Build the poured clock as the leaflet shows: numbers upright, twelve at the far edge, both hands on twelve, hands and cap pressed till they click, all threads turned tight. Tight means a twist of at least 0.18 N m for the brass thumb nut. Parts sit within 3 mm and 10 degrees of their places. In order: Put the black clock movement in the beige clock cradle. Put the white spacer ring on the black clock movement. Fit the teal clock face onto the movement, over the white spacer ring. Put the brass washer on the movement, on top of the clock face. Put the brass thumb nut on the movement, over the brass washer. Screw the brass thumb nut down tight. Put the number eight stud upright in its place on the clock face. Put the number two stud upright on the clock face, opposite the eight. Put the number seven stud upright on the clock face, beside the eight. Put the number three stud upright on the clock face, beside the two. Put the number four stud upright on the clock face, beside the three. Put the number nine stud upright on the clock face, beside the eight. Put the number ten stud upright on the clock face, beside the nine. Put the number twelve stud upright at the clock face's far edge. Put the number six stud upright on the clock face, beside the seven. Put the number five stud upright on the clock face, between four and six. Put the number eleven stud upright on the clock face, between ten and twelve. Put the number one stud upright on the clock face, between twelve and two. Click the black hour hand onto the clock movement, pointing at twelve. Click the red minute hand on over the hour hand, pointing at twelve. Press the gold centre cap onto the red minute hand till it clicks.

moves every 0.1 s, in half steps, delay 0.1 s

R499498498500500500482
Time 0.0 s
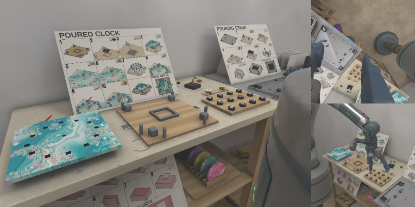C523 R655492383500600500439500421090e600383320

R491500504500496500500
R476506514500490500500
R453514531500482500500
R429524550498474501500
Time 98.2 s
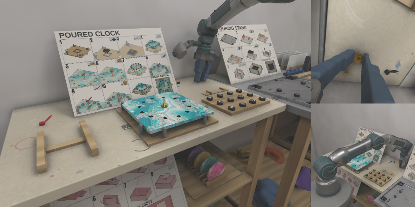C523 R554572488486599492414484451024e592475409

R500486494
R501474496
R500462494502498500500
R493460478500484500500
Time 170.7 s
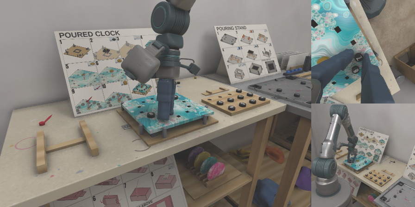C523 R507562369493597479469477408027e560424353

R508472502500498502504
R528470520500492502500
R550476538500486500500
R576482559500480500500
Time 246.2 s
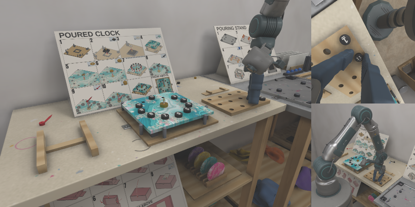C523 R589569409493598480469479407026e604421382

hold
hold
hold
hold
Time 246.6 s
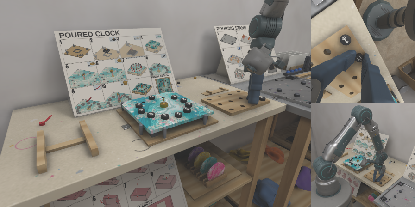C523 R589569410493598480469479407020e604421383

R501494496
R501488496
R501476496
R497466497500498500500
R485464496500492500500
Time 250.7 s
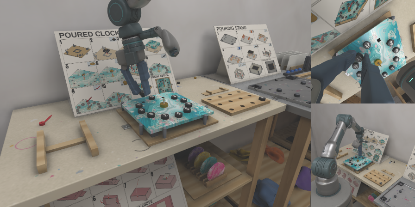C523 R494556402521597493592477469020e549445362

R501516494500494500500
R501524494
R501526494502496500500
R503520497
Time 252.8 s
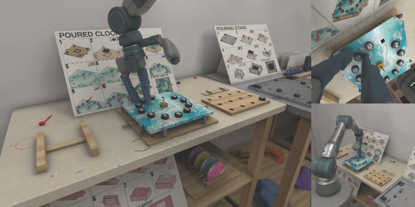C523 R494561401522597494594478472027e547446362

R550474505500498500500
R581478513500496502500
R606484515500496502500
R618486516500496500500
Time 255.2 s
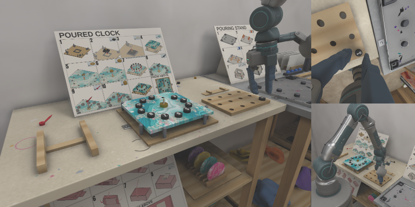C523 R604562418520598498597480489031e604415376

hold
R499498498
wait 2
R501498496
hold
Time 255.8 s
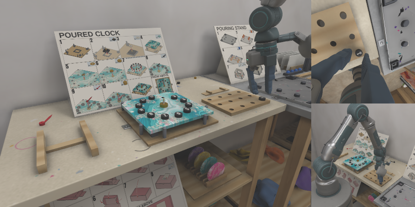C523 R604562418520598498597479489031e604416376

hold
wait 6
R502506499500500500496
R504514501
R506522501
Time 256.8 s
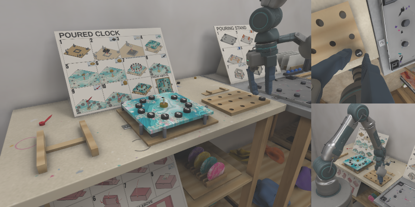C523 R604563418520598498597479490031e604416377

R504524499
R502520499
R500512498
R499506498
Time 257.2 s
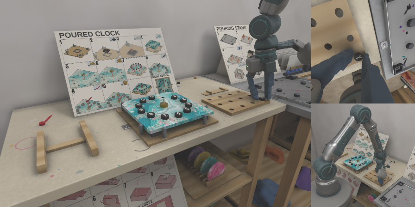C523 R605568419520598497597479490027e604419381

R499504498
R499502498
hold
R500500498500500500474
hold
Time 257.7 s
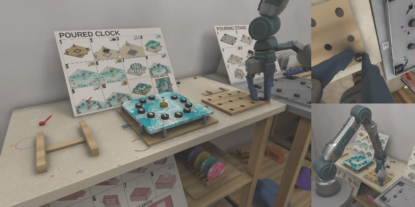C523 R605569419520598498597480489026e603420381

hold
hold
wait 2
R501494496
R501488496
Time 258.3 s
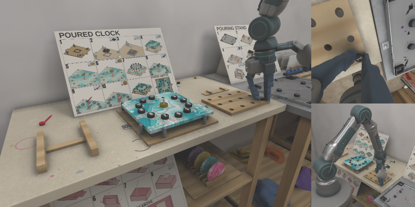C523 R605569419520598498597480490020e603420382

R500476498
R499468498
R486466497500508500500
R469468494500516500500
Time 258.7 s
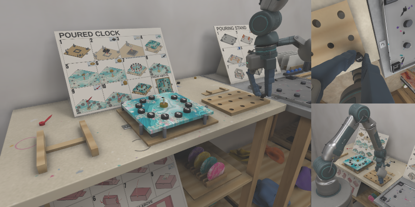C523 R604564419520598498597480489020e604418379

R437474494500534498500
R407480491500550500500
R388484488498556501500
R381486488498556501500
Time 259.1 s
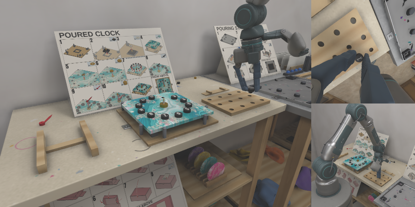C523 R589560417520598492590479462020e598416375

R379486488500550502500
R380486486500546502500
R380484486499542504500
R382484486499542504500
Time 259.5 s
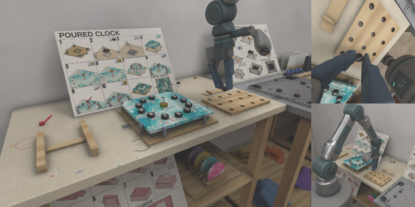C523 R564557415516598486570478432020e587420374

R382484486500542502500
R379486488500542502500
R377488487500544502500
R377492489501550502500
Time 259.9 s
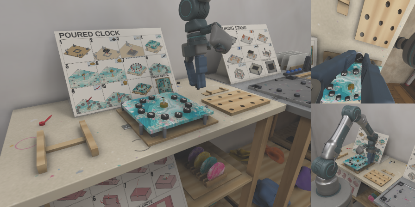C523 R538554412511598481546478414020e576424372

R380502492501562502500
R386510493500568502500
R412512496499558504500
R441508497501540504500
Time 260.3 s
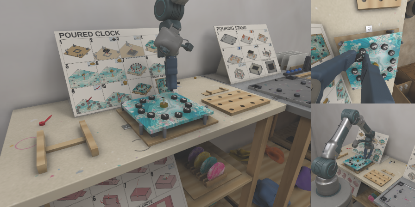C523 R513555410503597478504478403020e566432371

R473502499501522504500
hold
hold
hold
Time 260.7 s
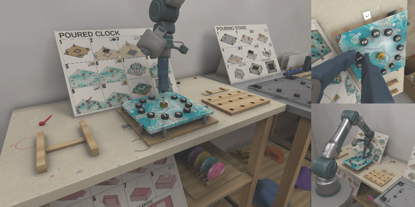C523 R508556409498597478491478403020e564435371

R500498498
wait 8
R500508498
R499518496500502500500
R499526496
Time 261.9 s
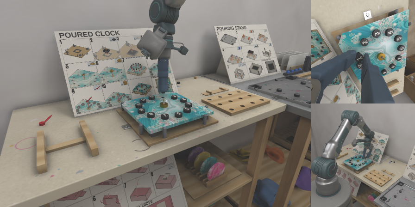C523 R508557409498597478491478403020e563435372

R499526498
R500520498
R500512498502502500500
hold
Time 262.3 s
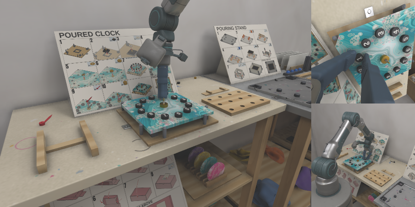C523 R508563409498597478490478403020e562438373

hold
hold
R500498498500500500510
R500498498500500500507
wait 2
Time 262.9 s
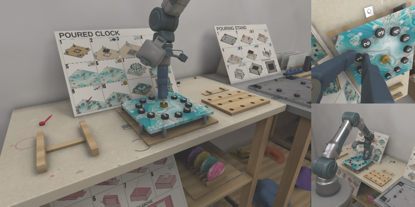C523 R508563409498598478489478403022e562438373

hold
hold
R502496499
R503494497
R503486497
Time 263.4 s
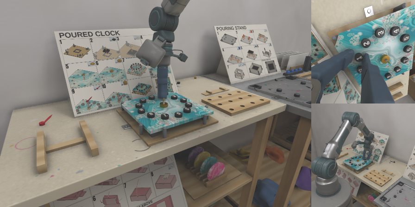C523 R507562409498598478489478403027e562438373

R505476497500496498497
R518470509501482488497
R539470526502462476497
R562476549507440458500
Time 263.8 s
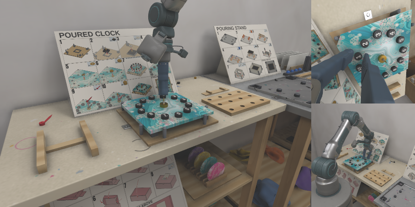C523 R509559410502598479494479402025e562437372

R583482565514422444500
R592484575524412438500
R593482580532412440500
R588484583536418449500
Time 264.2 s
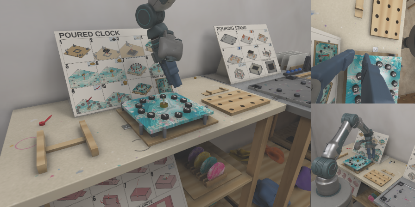C523 R525555423542591500538483409024e557442371

R580490589538426458500
R572500597535436470500
R562510603528446478500
R561516607524452486500
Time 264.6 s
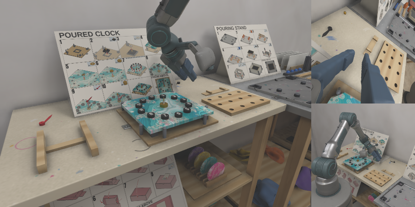C523 R541554442553570548576486437024e557440369

R559518606526454488500
R548516601525452492500
R527516596522450493500
R484514585515442498500
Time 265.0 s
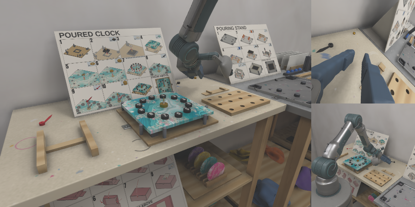C523 R552557465537555575592488463024e564442378

R442514572506434500500
R412510562502430500500
R406512552500432500500
R424510538498446500500
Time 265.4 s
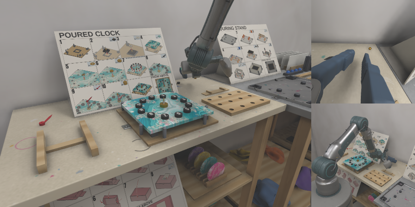C523 R542560482500549587599488507024e570447387

R448504524500464502500
R473500510500482502500
hold
hold
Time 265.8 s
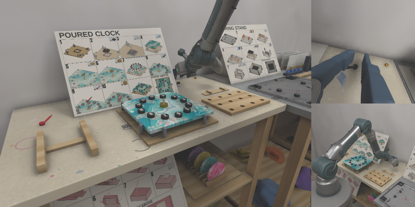C523 R530562488477550584593487533024e573450391

hold
hold
hold
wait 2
R501504496500500500497
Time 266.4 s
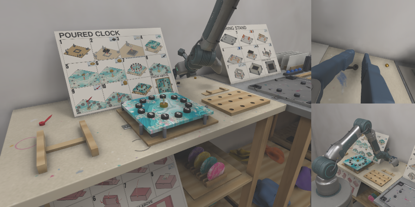C523 R530562488476550583593488534024e574450391

R501514496
R500522498
R500524498
R501520496
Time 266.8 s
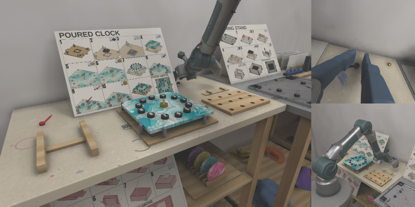C523 R530566488476550583593488534021e573452392

R501510496
R499506498
R499504498
hold
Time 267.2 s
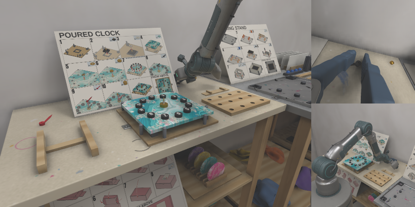C523 R530569488476550584593488534020e572455393

hold
R499502498500500498480
R499500498
hold
hold
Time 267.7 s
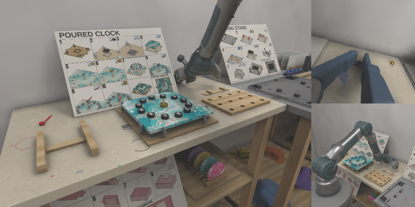C523 R530569488476550584593488534014e572455393

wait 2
R501494496
R501486496
R500474498
R503466497
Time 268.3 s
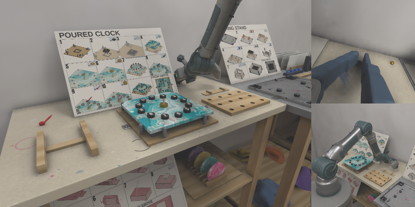C523 R530568488476550584593487534013e572455392

R509462488500506500500
R519460474498514500500
R538458450498526500500
R554456425498538500500
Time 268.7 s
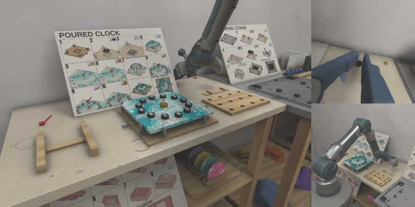C523 R532561485480550584595488530013e573448389

R552458408499546498500
R538464400499550498500
R508472395500552498500
R483476390500552498500
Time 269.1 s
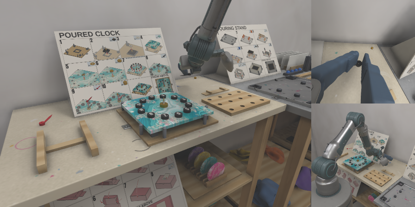C523 R542553468506551586599488500013e568437378

R465478386501552496500
R462480383499552498500
R460480380499550498500
R460480382500550498500
